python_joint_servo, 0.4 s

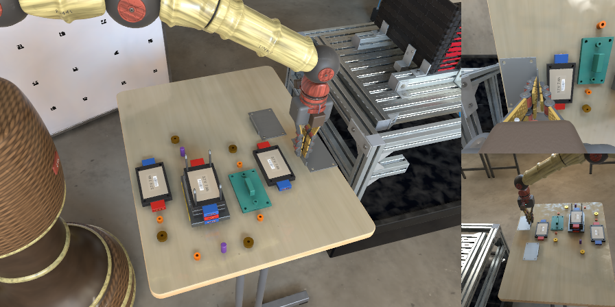R joints 4 70 14 36 0 60 80, 849 -58 773, -1 0 -100, -99 -11 1, 3. Torso joints 238. Camera 512 -713 1538, 14 66 -74, 98 -20 1
arm.servo_j([0.073, 1.220, 0.241, 0.635, 0.003, 1.048, 1.391])
arm.gripper.move(0.003)
torso.move(0.238)

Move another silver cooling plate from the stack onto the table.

arm.servo_j([0.071, 1.326, 0.217, 0.564, 0.005, 1.021, 1.391])
arm.gripper.move(0.000)
